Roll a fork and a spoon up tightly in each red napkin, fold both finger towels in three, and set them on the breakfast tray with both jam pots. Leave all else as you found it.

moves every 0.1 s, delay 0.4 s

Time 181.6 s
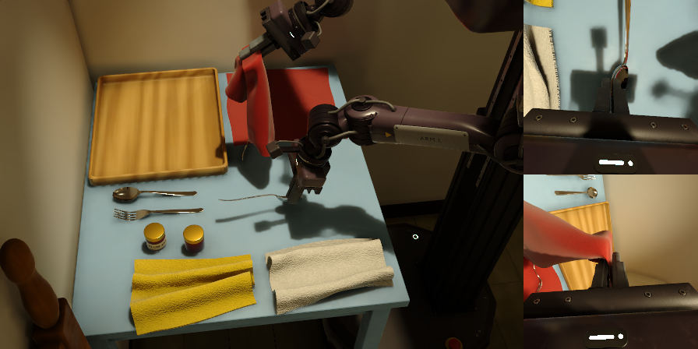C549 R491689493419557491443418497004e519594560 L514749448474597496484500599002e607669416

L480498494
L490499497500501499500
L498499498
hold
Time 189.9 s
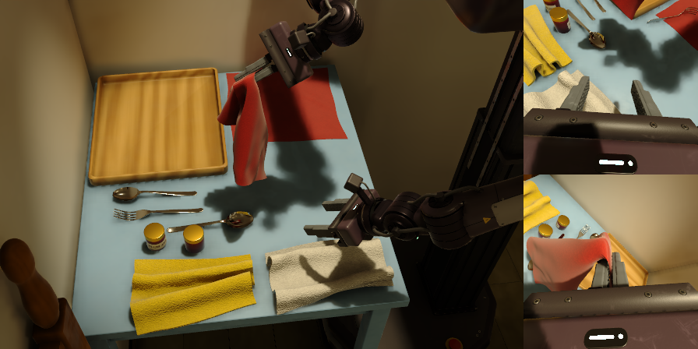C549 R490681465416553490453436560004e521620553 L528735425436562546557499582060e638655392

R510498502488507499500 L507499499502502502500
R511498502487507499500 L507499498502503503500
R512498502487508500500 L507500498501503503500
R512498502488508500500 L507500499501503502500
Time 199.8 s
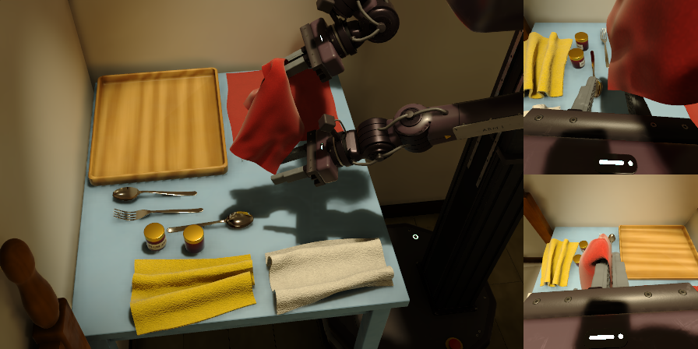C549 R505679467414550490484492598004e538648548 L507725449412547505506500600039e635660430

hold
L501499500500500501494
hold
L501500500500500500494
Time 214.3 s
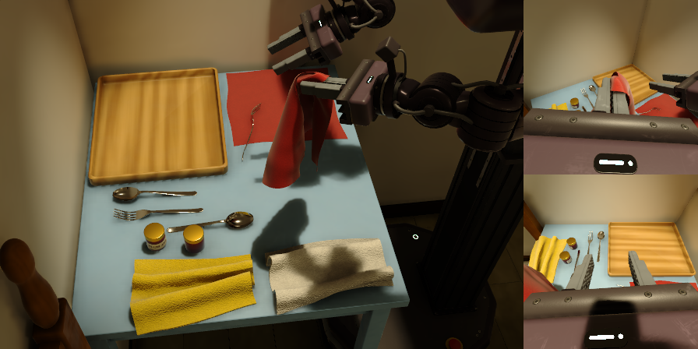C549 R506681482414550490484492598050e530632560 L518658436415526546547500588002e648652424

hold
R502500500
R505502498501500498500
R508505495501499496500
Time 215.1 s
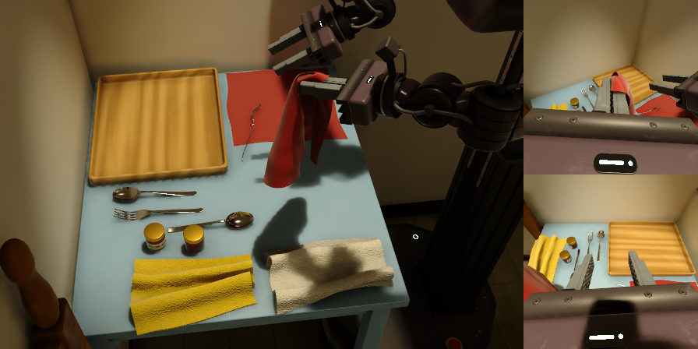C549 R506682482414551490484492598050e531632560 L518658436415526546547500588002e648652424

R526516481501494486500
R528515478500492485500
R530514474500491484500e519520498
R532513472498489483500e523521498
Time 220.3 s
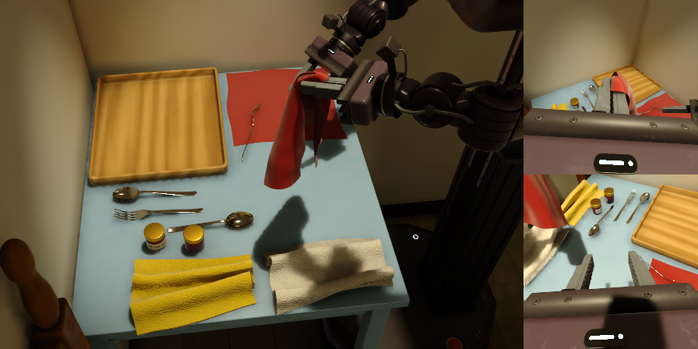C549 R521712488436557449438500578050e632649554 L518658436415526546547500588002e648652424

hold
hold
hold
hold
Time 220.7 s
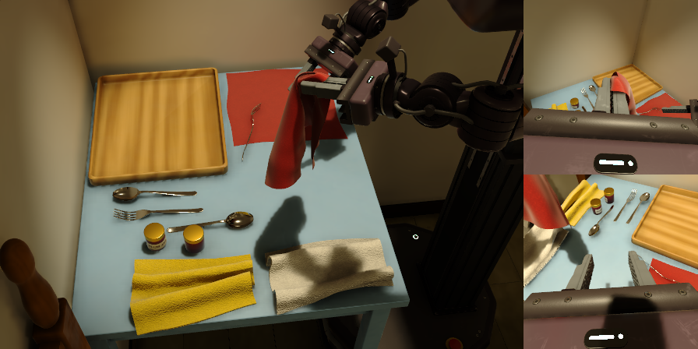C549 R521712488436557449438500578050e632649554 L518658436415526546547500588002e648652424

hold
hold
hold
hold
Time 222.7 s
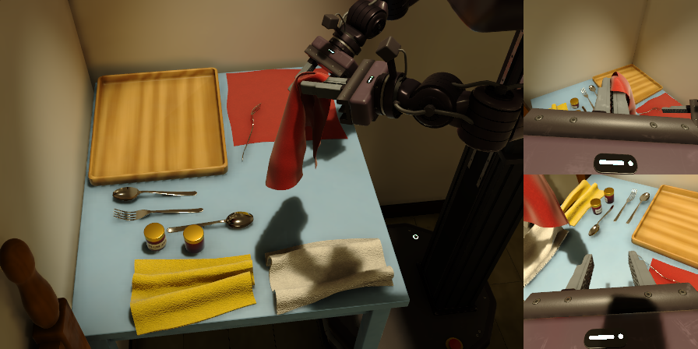C549 R521712488436557449438500578050e632649554 L518658436415526545547500588002e648652424

L479503502499496498500
L486502501
L493501501499499499500
L497500501498499498500
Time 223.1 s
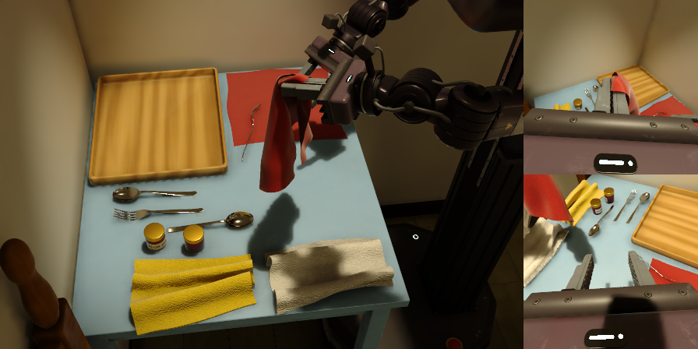C549 R521712488436557449438500578050e632649554 L510659436414528542543500590002e641657425

L499500501498500498500
L500499501498501499500
L500500501497501499500
L500500501496501500500
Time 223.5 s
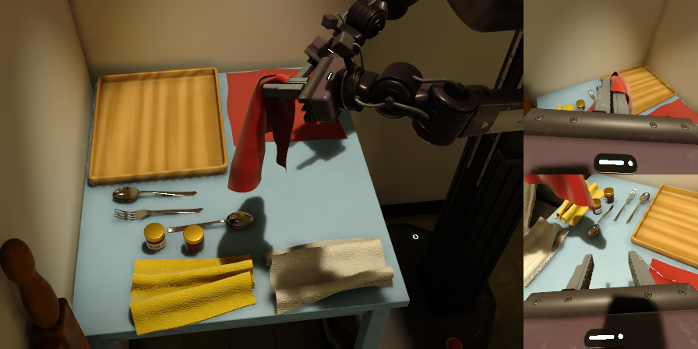C549 R521712488436557449438500578050e632649554 L502660437413531538540500592002e634660426

L500500501496501500500
L500500501496501500500e497502503
L500499501495501500500
L500499501494502500500
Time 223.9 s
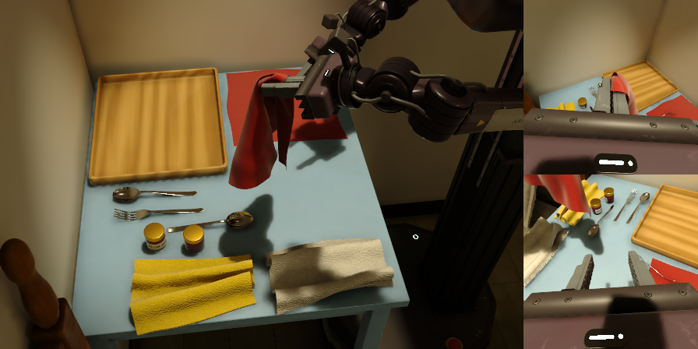C549 R521712488436557449438500578050e632649554 L502660437414534537540503591002e632661426

L500500501494502501500
R501500499 L501500501494502501500
L501500501493502501500
L500500501492502502500
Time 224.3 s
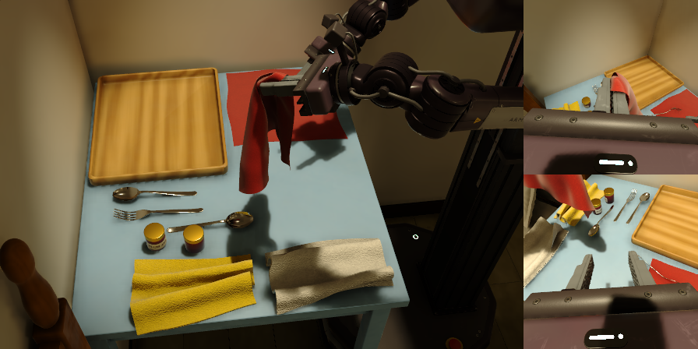C549 R521712488436557449438500578050e632649554 L501660438414537536542510590002e631662426

L500500500492503502500
L501500501491503502500
L501499500491503502500
L501500500490503502500
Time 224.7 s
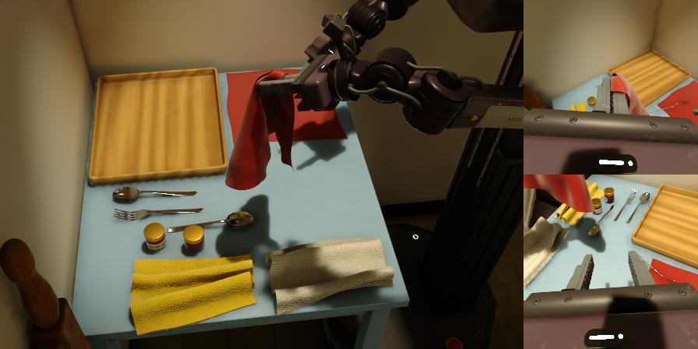C549 R521712488436557449438500578050e632649553 L501661438415540535545520587002e631663425

L500500501490504503500
L500499500489504503500
L501499500489504503500
L501499500488504504500
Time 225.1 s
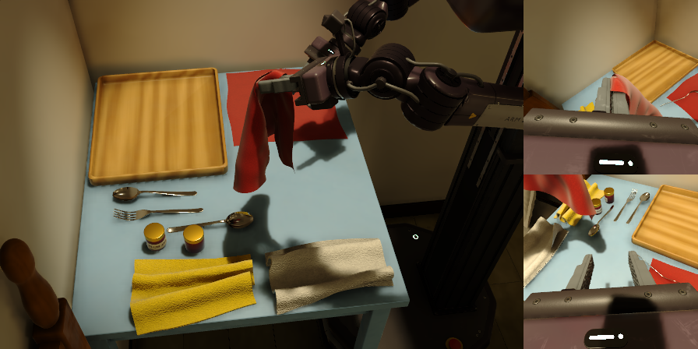C549 R521712488436557449438500578050e632649553 L501661438415542533548532582002e631663423

L500499500488504504500
L501499500488504504500e502499496
L501499500487504504500
L501499500486505504500
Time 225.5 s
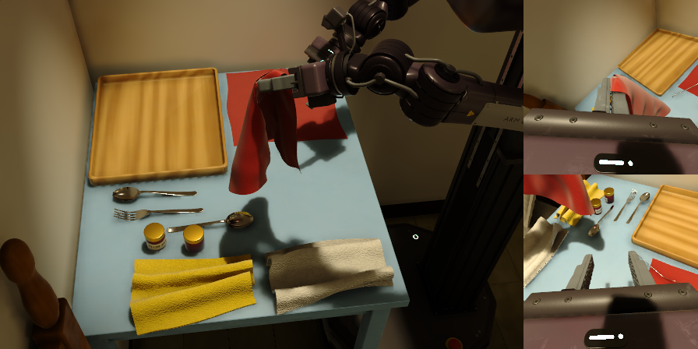C549 R521712488436557449438500578050e632649553 L500661439416543531551547572002e631663420

L501499500486505505500
L500499499485505505500
L501499499485506505500
L501499500485506505500
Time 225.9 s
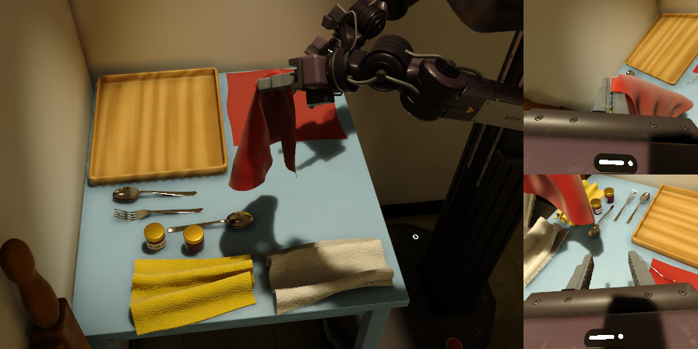C549 R521712488436557449438500578050e632649553 L500661439415544528552563557002e632663417

L501499500484506505500
L501499500483506505500e500499491
L501499500483506506500
L501499500483506506500
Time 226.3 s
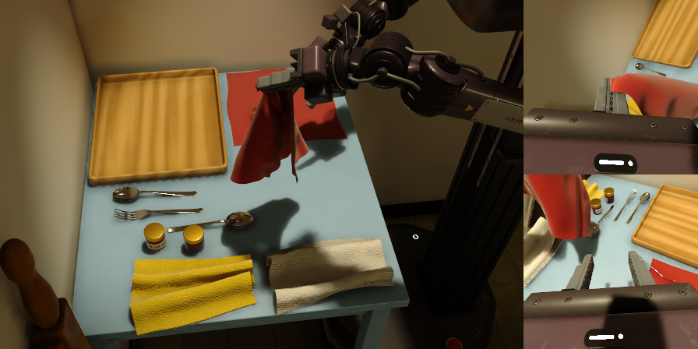C549 R521712488436557449438500578050e632649553 L500661439414544526551578537002e632662412

L501499499483506506500
L500498499486505505500
L500499499490504503500
L501499500
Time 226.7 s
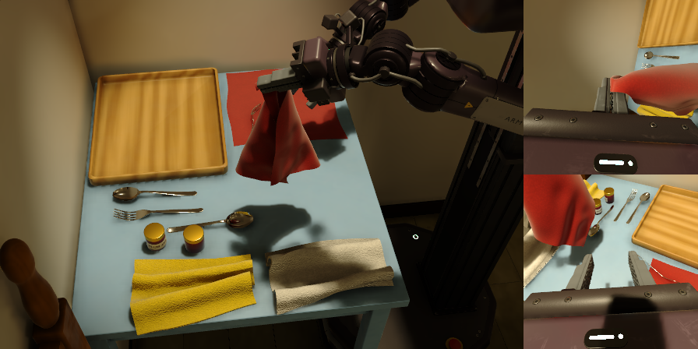C549 R521712488436557449438500578050e632649553 L500660439413544523547587514002e632662407

hold
L501499500499500500500
hold
hold
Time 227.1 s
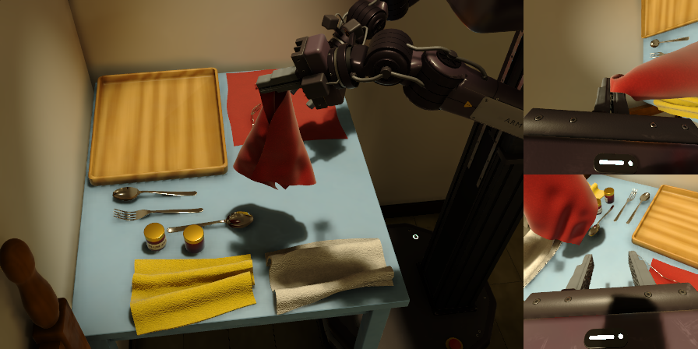C549 R521712488436557449438500578050e632649553 L500660438412542521541591492002e632661402

hold
hold
hold
hold
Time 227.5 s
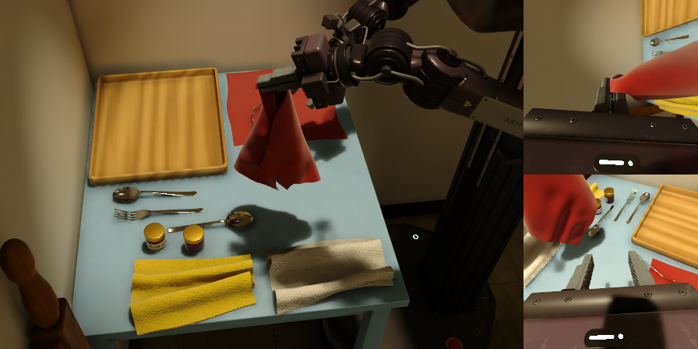C549 R521712488436557449438500578050e632649553 L500660438412542521541591490002e631661402

hold
hold
hold
hold
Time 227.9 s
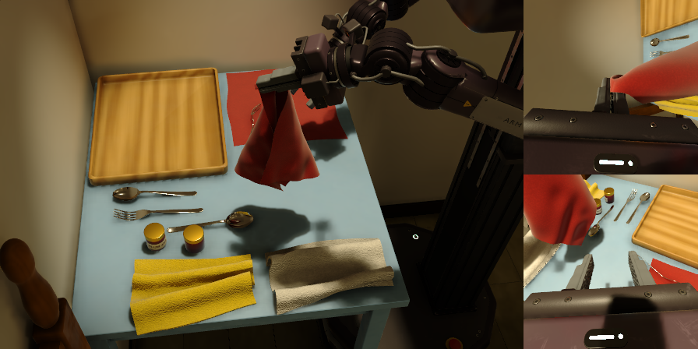C549 R521712488436557449438500578050e632649553 L500660438412542521541591490002e631661402

hold
hold
hold
hold
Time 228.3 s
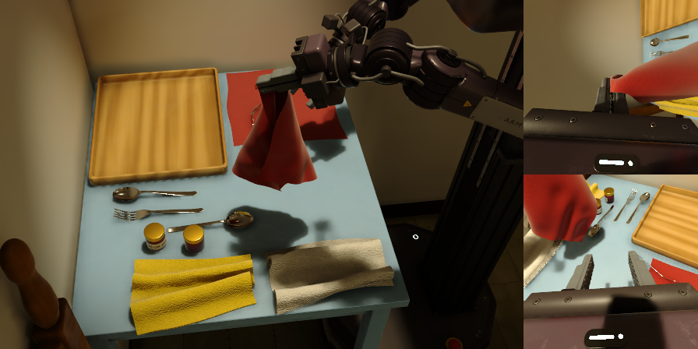C549 R521712488436557449438500578050e632649553 L500660438412542521541591490002e631661402

hold
hold
hold
hold
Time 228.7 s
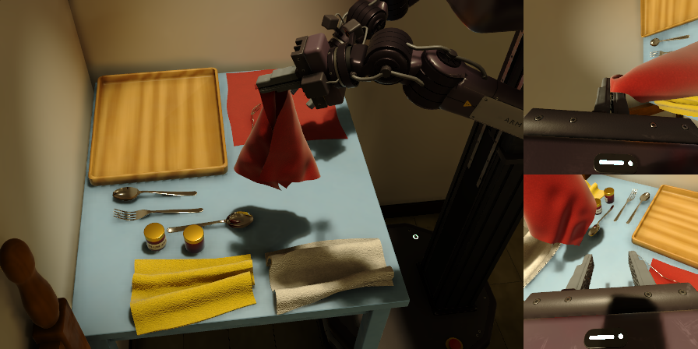C549 R521712488436557449438500578050e632649553 L500660438412542521541591490002e631661402

hold
hold
hold
hold
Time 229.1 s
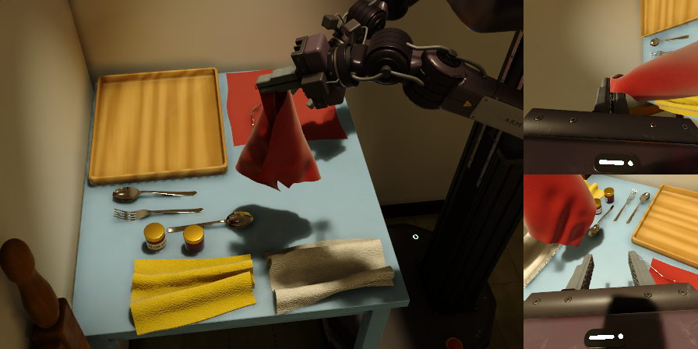C549 R521712488436557449438500578050e632649553 L500660438412542521541591490002e631661402

hold
hold
hold
hold
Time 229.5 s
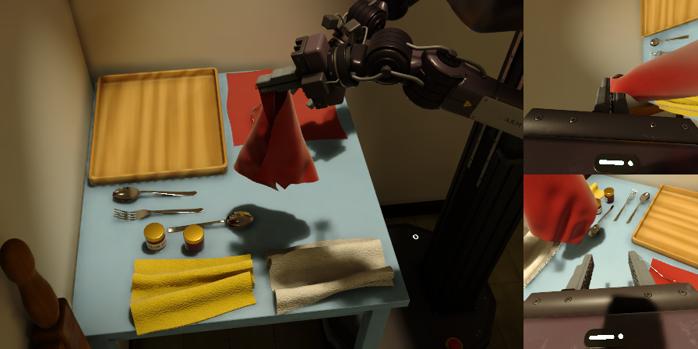C549 R521712488436557449438500578050e632649553 L500660438412542521541591490002e631661402

hold
hold
hold
hold
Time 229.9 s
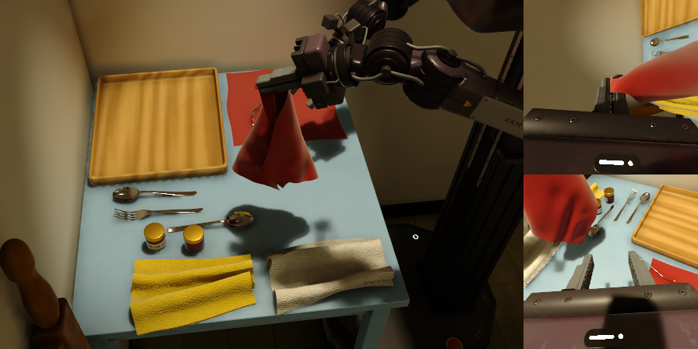C549 R521712488436557449438500578050e632649553 L500660438412542521541591490002e631661402

hold
hold
hold
Le498498490
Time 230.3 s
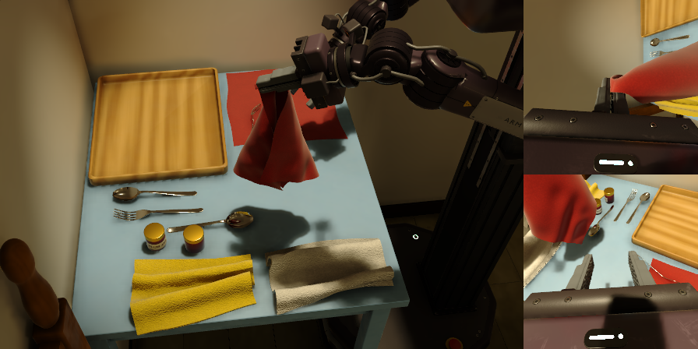C549 R521712488436557449438500578050e632649553 L500660438412542521541591490002e631661402

Le492496471
Le486493459
L501500500e483491457
Le481489458
Le480487461
Le479485464
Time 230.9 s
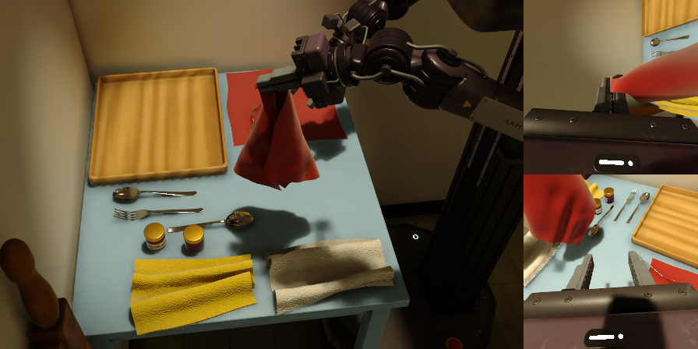C549 R521712488436557449438500578050e632649553 L500660439412542521541591490002e630660396

Le478483467
Le478482469
Le478482472
Le478482475
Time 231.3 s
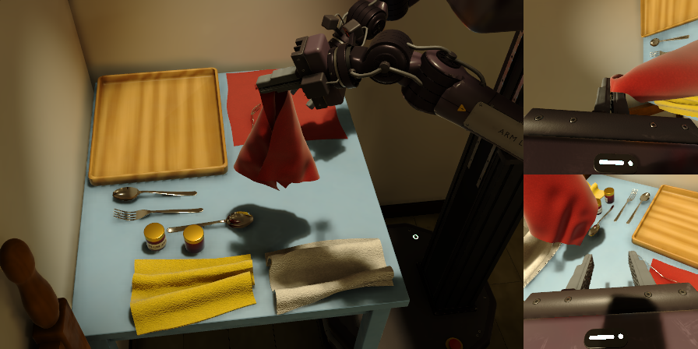C549 R521712488436557449438500578050e632649553 L500660438412542521541591490002e621656378

Le478481478
Le479481481
Le480482484
Le481483486
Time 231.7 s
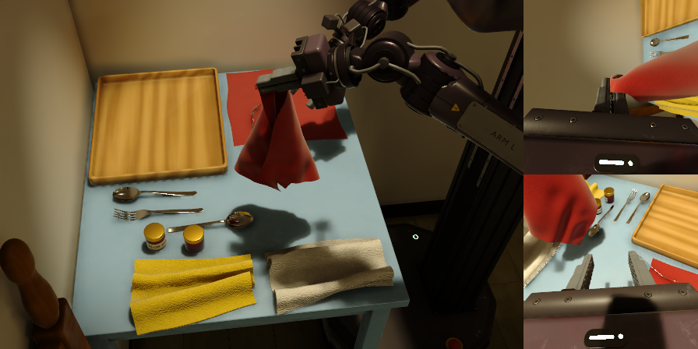C549 R521712488436557449438500578050e632649553 L500660438412542521541591490002e611648365

Le482483487
Le482483489
Le483484490
Le484485492
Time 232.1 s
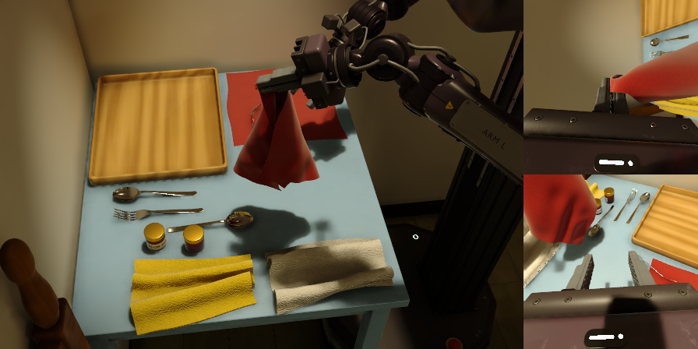C549 R521712488436557449438500578050e632649553 L500660438412542521541591490002e602640357

Le485485493
Le486486494
Le486486495
Le486486496
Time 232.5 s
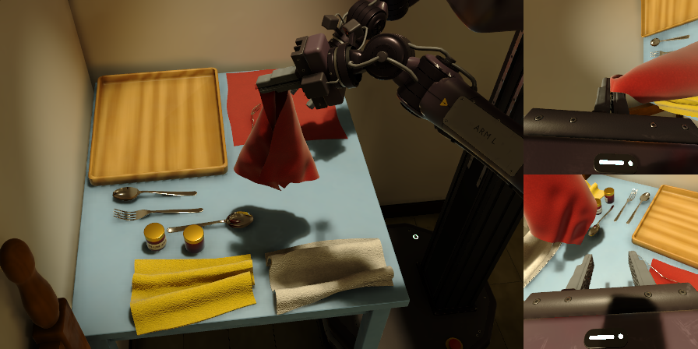C549 R521712488436557449438500578050e632649553 L500660438412542521541591490002e594633352

Le487486496
Le487487497
Le487486497
Le487486498
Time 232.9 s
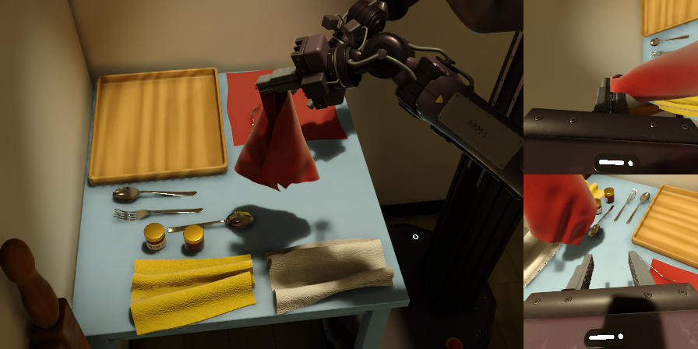C549 R521712488436557449438500578050e632649553 L500660438412542521541591490002e588627350

Le485484498
L501500500501498499500e487489500
L501500501503496497500
L501500502504493495500
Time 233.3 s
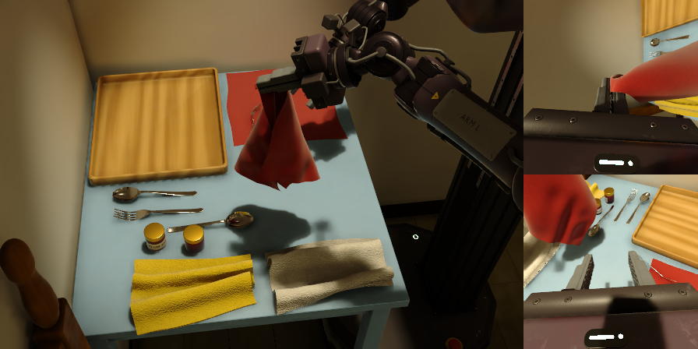C549 R521712488436557449438500578050e632649553 L500660438412542521541591490002e582621348

L502502502506490492500
L501502502507488491500
L501502503508488491500
L501502503508488492500
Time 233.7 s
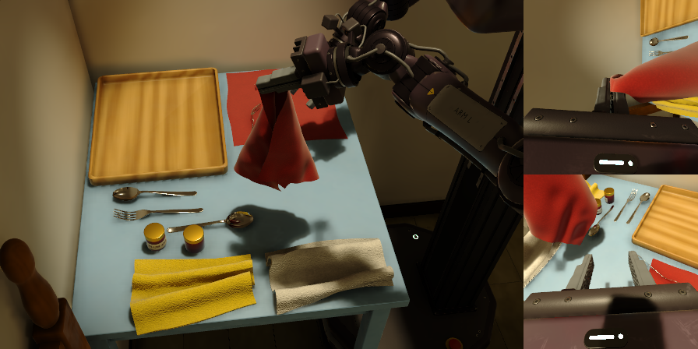C549 R521712488436557449438500578050e632649553 L499660438412544519543590493002e577617348

L502502503508489493500
L502501502508489493500
L502501501508488493500
L501501500508487493500
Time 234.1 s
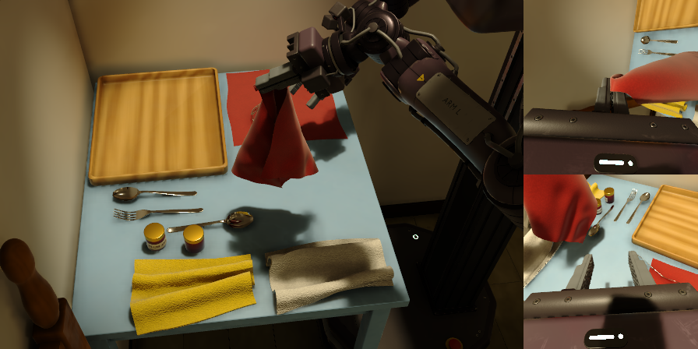C549 R521712488436557449438500578050e632649553 L499661439416553510554584511002e575620351

L500501500509487493500e513537529
L500502501509487493500
L501501501509487494500e502520523
L501500502509487495500
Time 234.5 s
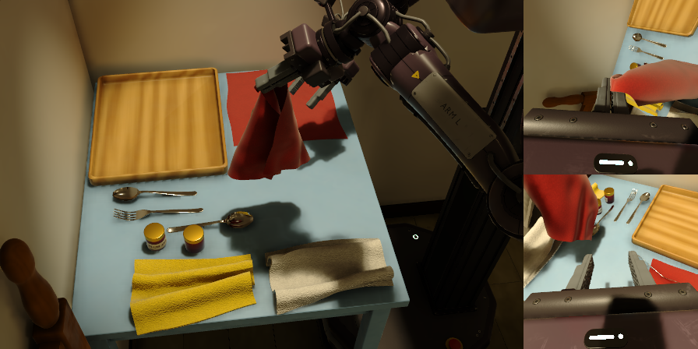C549 R521712488436557449438500578050e632649554 L500662440421562503559575530002e583639358

L501501502509487496500
L501500502509487496500
L501500502509487496500
L501501502509487497500
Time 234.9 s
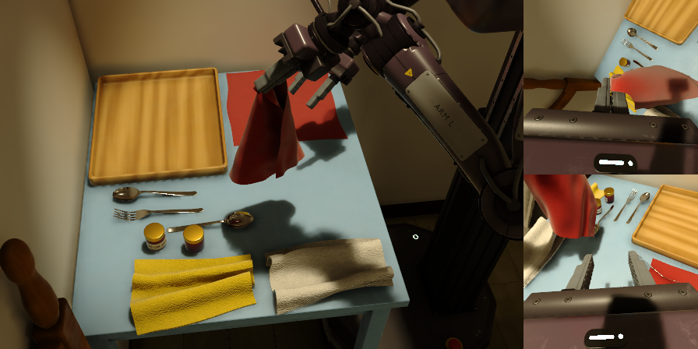C549 R521712488436557449438500578050e632649554 L499663440427569497559564549002e586652370

L501500502509487497500
L501500501510487497500
L501500501510487498500
L501501502509486498500e498506511
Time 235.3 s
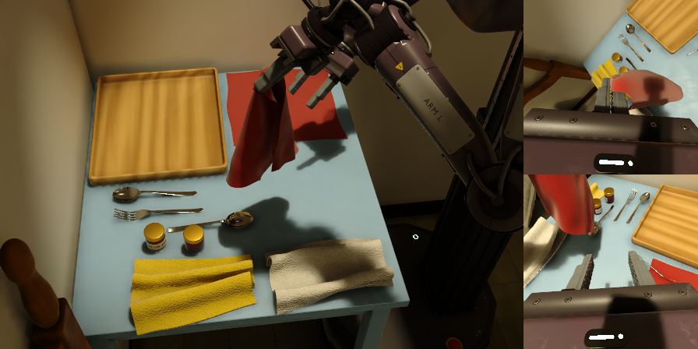C549 R521712488436557449438500578050e632649553 L499664441434575493550550570002e584655376

L501500502509486498500
L501500502510487498500
L501500502510487499500
L501501502510486499500
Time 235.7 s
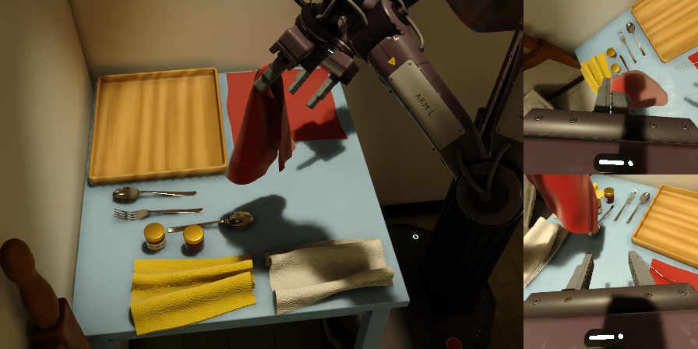C549 R521712488436557449438500578050e632649553 L499664441439579492536537585002e582657380

L501500501509486499500
L501500501509486498500
L500500502510486499500
L501500502510486499500
